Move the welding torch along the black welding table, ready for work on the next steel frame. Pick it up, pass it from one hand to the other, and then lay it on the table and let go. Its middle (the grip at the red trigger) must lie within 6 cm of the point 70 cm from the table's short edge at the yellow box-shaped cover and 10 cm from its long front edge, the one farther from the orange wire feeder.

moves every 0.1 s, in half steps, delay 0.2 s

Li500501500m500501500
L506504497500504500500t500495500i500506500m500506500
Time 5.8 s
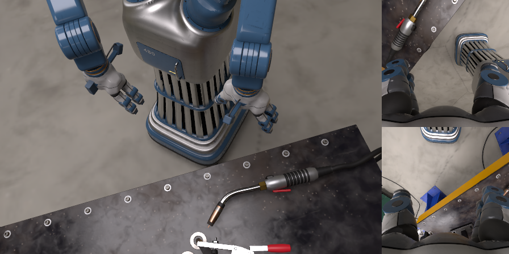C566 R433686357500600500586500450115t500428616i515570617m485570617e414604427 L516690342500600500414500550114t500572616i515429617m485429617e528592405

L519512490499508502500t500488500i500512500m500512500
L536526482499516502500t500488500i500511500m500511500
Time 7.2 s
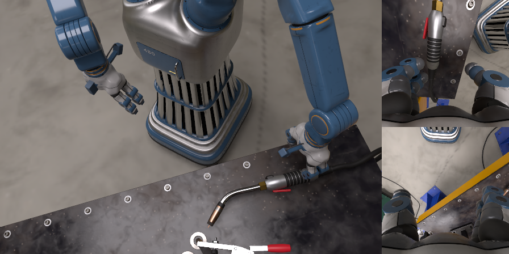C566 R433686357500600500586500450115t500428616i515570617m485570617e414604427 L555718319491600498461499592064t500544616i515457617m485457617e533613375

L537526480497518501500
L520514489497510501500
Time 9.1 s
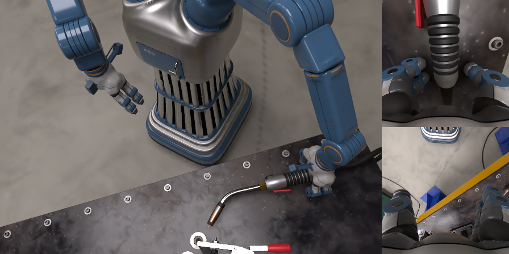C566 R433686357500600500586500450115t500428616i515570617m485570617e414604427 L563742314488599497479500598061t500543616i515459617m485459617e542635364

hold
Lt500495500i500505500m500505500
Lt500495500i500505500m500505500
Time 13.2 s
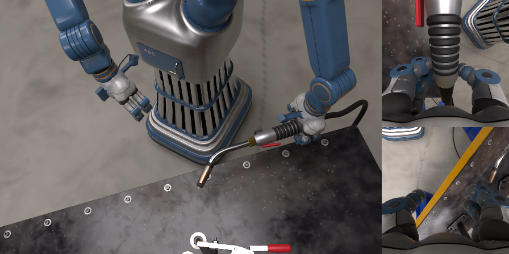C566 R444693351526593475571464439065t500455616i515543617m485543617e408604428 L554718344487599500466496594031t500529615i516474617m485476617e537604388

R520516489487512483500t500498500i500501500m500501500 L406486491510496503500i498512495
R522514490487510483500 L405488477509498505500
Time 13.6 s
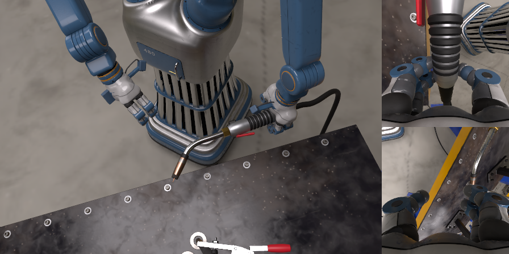C566 R449696348535586463559449438057t500460616i515539617m485539617e405606428 L535716349484599504462490592031t500529616i516474617m486476617e533600391

R523512488485510482500 L407490473509500505500
R522514490485512482500 L407490473509500505500
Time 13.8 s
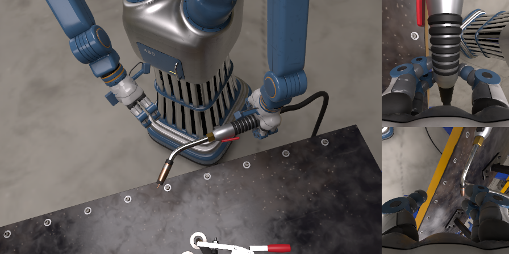C566 R451697346539581457554442439061t500457616i515541617m485541617e403608426 L524715346482598507463486592031t500529616i516474617m486477617e529600389

R522514490487512483500 L405490472508498507500
R522512490487510483500 L407490473508498507500
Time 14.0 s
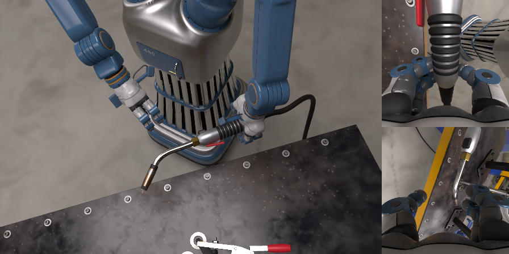C566 R454699345543576451547435440062t500457616i515541617m485541617e401610425 L514715343480597510463483591031t500529616i516474617m486477617e526601386

R519510490488508484500 L411490474508500507500
R516510493489508487500 L418490478508500507500
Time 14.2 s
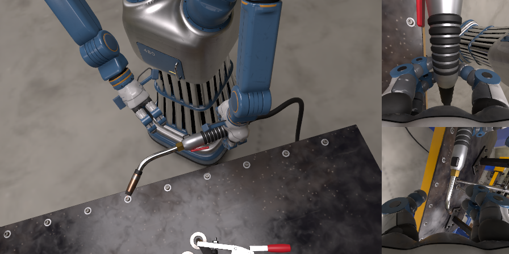C566 R456701343545571445540429441062t500457616i515542617m485542617e400612423 L503715340478597513463479591031t500529616i516474617m486477616e522603382

R512508495492506491500 L436490483507500504500
R508504498494504494500 L458490489
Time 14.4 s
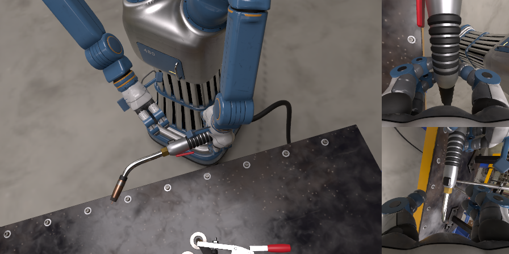C566 R459702342547565441533425443062t500457616i515542617m485542617e398616421 L493714336476596516463476590031t500529616i516474617m485477616e517605379

R504500500498502496500 L480490495
L494492499501500503500
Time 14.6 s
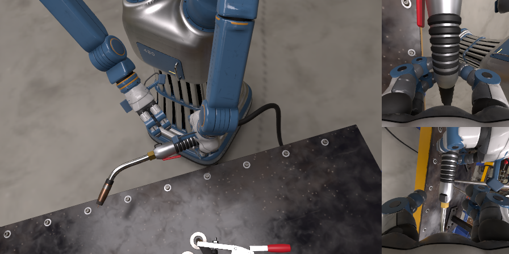C566 R460703341548561438529422445062t500457616i515542617m485542617e397618420 L486714334475595518464474589031t500529616i516474617m485477616e514606376

hold
hold
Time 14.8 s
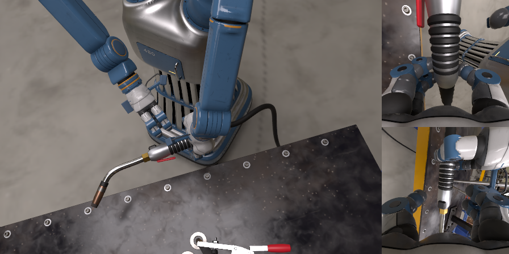C566 R461703341549560437527421446062t500457616i515542617m485542617e396619419 L483714334475595518464473589031t500529616i516474617m485477616e512607376

hold
L501492503503498502500
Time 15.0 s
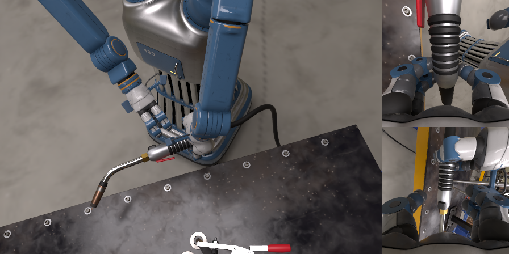C566 R461703341549560437527421446062t500457616i515542617m485542617e396619419 L483714334474595518464473589031t500529616i516474617m485477616e512607376

hold
R501498503 L502492501502500501500
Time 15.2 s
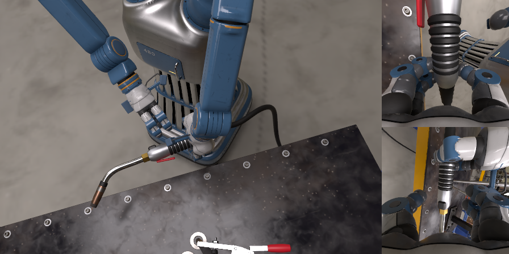C566 R460703341549560437527421446062t500457616i515542617m485542617e396619419 L483714333474595518464473589031t500529616i516474617m485477616e512607376

hold
hold
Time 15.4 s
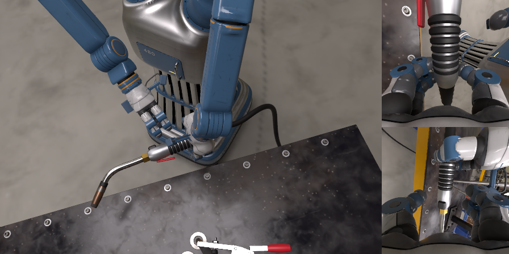C566 R460703341549560437527421446062t500457616i515542617m485542617e396619419 L483714334474595519463472589031t500529616i516474617m485477616e513607375

hold
hold
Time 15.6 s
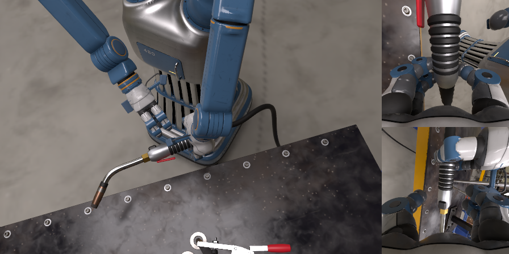C566 R461703341549560437527421446062t500457616i515542617m485542617e396619419 L483714334474595519464472589031t500529616i516474617m485477616e513607376

hold
hold
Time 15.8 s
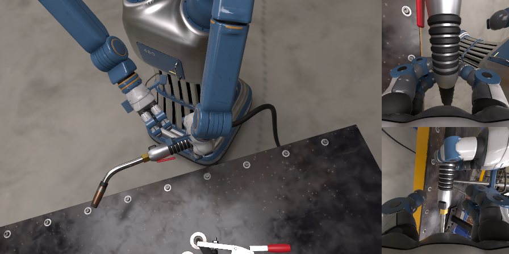C566 R461703341549560437527421446062t500457616i515542617m485542617e396619419 L483714334474595519464472589031t500529616i516474617m485477616e513607376

R507508495498502499500
R515518486
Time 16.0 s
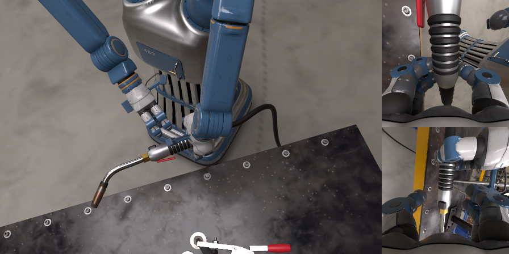C566 R461703341549560437527421446062t500457616i515542617m485542617e396619419 L483714334474595519464472589031t500529616i516474617m485477616e513607376

R523528476500504500500 L500494500
R527534469500506500500
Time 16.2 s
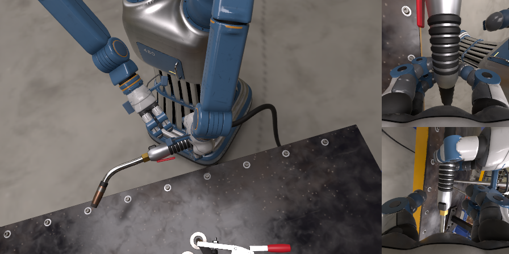C566 R462705340548559436527420446062t500457616i515542617m485542617e397620418 L483714334474595519464472589031t500529616i516474617m485477616e513607376

R525530468
R521522473498502499500
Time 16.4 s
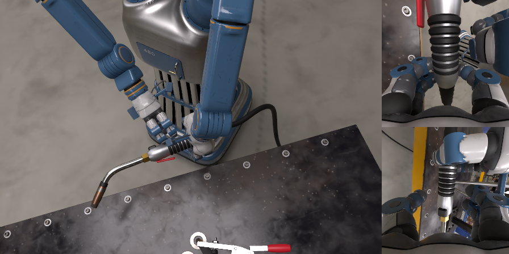C566 R464708337547560435526420445062t500457616i515542617m485542617e399622415 L483714333474595519464472589031t500529616i516474617m485477616e513607375

R516514481
R513510486500502500500
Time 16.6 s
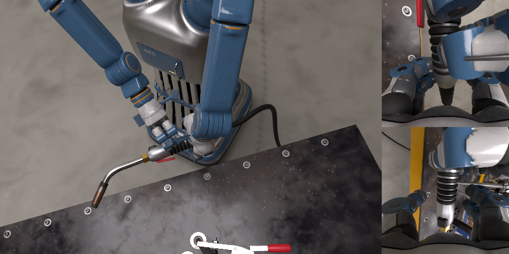C566 R467711333547559435525420445062t500457616i515542617m485542617e403625411 L483714333474595519464472589031t500529616i516474617m485477616e513607375

R507504492 Lt500484492i498512495m500512495
R504500498500500500500
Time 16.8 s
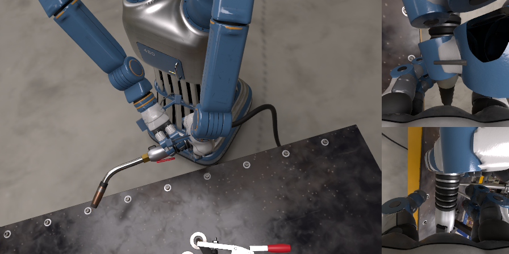C566 R468713331547559434524420445062t500457616i515542617m485542617e405628409 L483714333474595519464472589031t500529616i516474617m485477616e513607375

hold
Rt500503500i500497500m500497500
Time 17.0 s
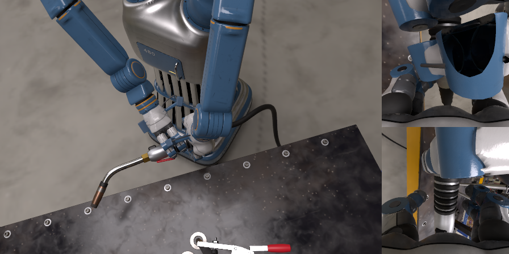C566 R469713330546559434524420445062t500457616i515542617m485542617e406628408 L483714333474595519464472589031t500529616i515474617m485477616e513607375

Rt500505500i500495500m500495500
hold
Rt500505500i500495500m500495500
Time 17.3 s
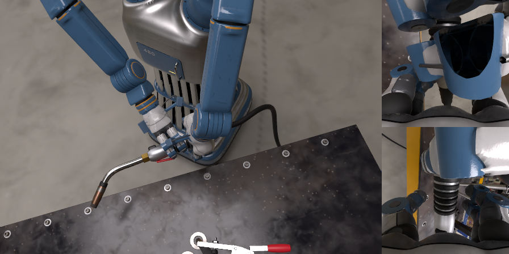C566 R469713330546559434524420445062t500457616i515541617m485541617e406628408 L483714333474595519464472589031t500529616i515474617m485477616e513607375

Rt500505500i500495500m500495500
Rt500505500i500495500m500495500
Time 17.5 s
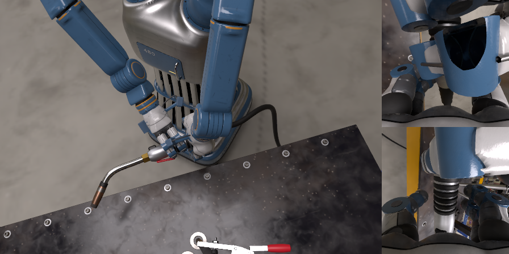C566 R469713330546559434524420445056t500460616i515538617m485538617e406628408 L483714333474595519464472589031t500529616i515474617m485477616e513607375

Rt500505500i500495500m500495500
Rt500505500i500495500m500495500
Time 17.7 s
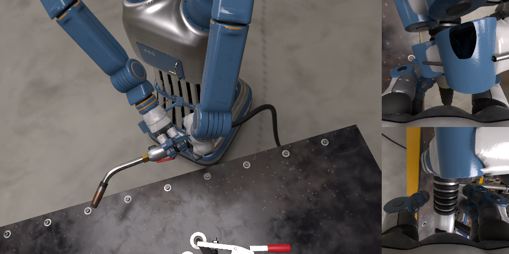C566 R469713330546559434524420445051t500463616i515536617m485536617e406628408 L483714333474595519464472589031t500529616i515474617m485477616e513607375

Rt500505500i500495500m500495500
Rt500505500i500495500m500495500
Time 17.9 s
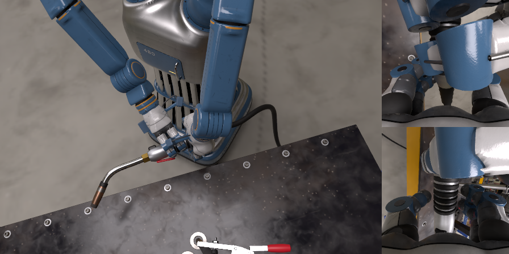C566 R469713330546559434524420445045t500465616i515533617m485533617e406628408 L483714333474595519464472589031t500529616i515474617m485477616e513607375

Rt500505500i500495500m500495500
Rt500501500i500495500m500495500
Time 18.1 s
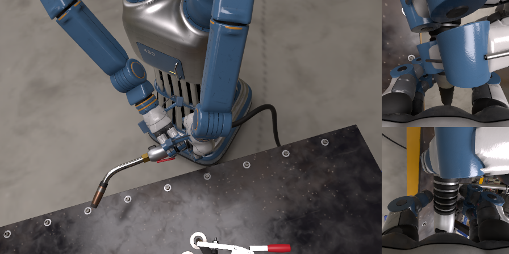C566 R469713330546559434524420445040t500468616i515531617m485531617e406628408 L483714333474595519464472589031t500529616i515474617m485477616e513607375

Rt500501500i500499500m500499500
Rt500507497i500495498m500495498
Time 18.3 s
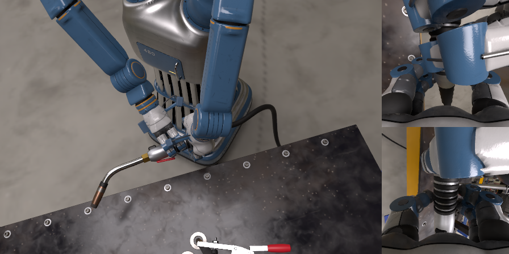C566 R469713330546559434524420445036t500470616i515529618m485529617e406628408 L483714333474595519464472589031t500529616i515474617m485477616e513607375

Rt500514494i500490496m500491496
Rt500518491i500486494m500487494
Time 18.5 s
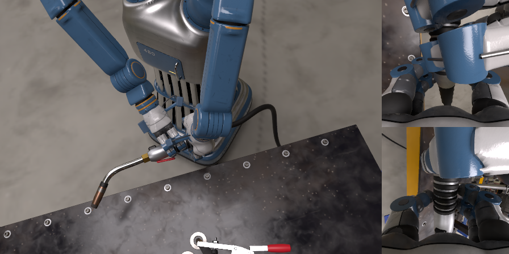C566 R469713330546559434524420445036t500470616i515528618m485528618e406628408 L483714333474595519464472589031t500529616i515474617m485477616e513607375

hold
Ri500486494m500487494
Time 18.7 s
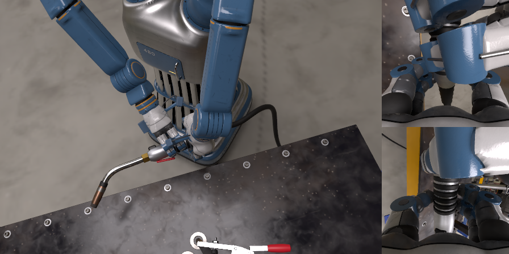C566 R469713330546559434524420445034t500471616i515528617m485527617e406628408 L483714333474595519464472589031t500529616i515474617m485477617e513607375

hold
hold
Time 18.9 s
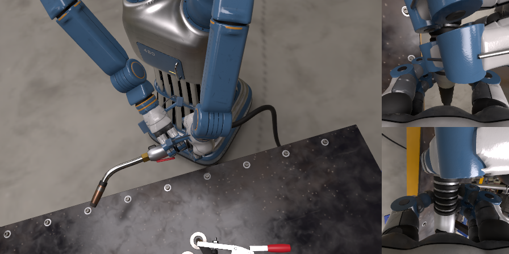C566 R469714330546559434524420445032t500472615i515528617m485527617e406628408 L483714333474595519464472589031t500529616i515474617m485477617e513607375

Rm500487495 L501498503500500500500t500492497i498506498m500506498
Lt500499500i500501500m500501500
Lt500501500i500499500m500499500
Lt500501500i500499500m500499500
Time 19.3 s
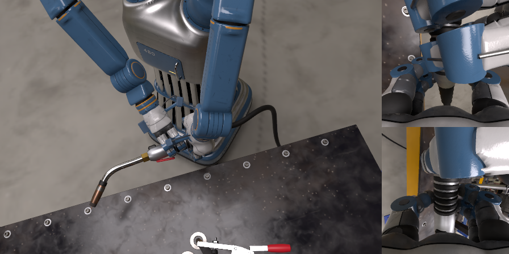C566 R469714330546559434524420445032t500472615i516528617m485527617e406629408 L483714334474595519464472589031t500529616i516474617m485477617e513607375

Lt500502499i500499499m500499499
Lt500503499i500498499m501499498
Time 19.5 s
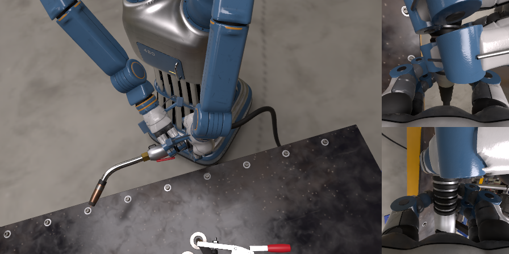C566 R469714330546559434524420445032t500472615i516527617m486526617e406629408 L483714334474595519464472589034t500531616i516472617m485474618e513607375

Ri497489495m498488495 Lt500509500i500491500m501490499
Lt500512500i500487500m500484499
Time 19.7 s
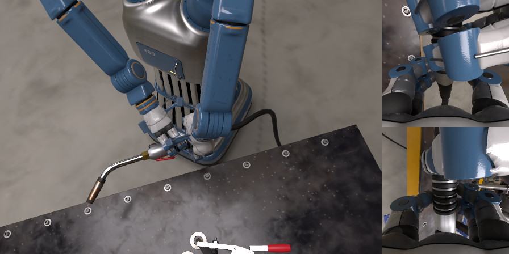C566 R469714330546559434524420445032t500471615i517526617m486526617e406629408 L483714333474595519464472589037t500531616i516472617m485472618e513607375

Lt500509500m500482499
Lm500491500
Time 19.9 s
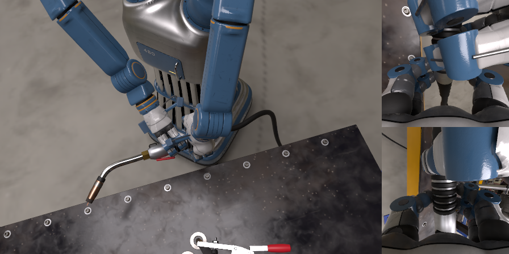C566 R469714330546559434525420445032t500471616i518525616m487526617e406629408 L483714333474595519464472589041t500534616i516470617m485471617e513607375

Li500496500m500497500
Lt500501500
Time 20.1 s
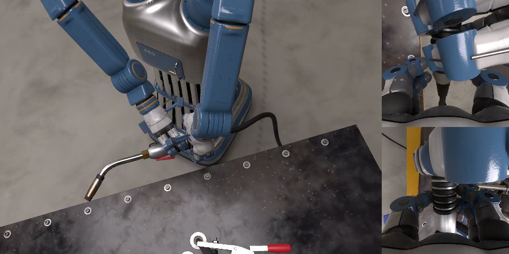C566 R469714330546559434525420446032t500471616i517525617m486526616e406629408 L483714334474595519464472589056t500541616i516462617m485461617e513607375

hold
hold
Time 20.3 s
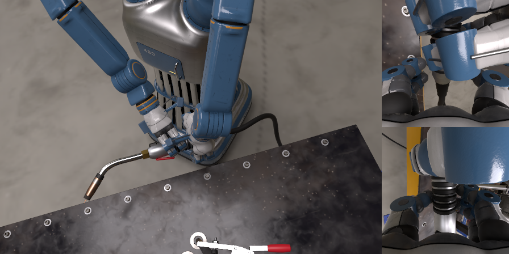C566 R469714330546559434525420446032t500471616i517525617m486526616e406629408 L483714334474595519464472589062t500543616i516459617m485457617e513607375

hold
Ri497490496m497489496
L502494501
L504486498
R495496497503500499500 L507470495
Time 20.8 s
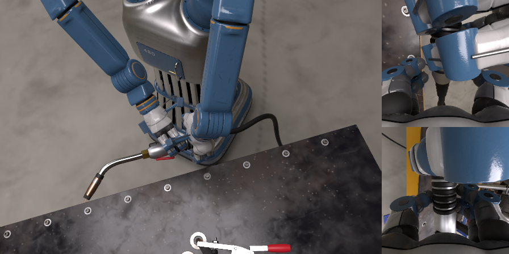C566 R469714330546559434525420446032t500471616i517525617m486526616e406629408 L483714334474595519464472589062t500543616i516459617m485458617e513607375

R486500485505498499500 L514450492
R475506467513496498500 L524436498
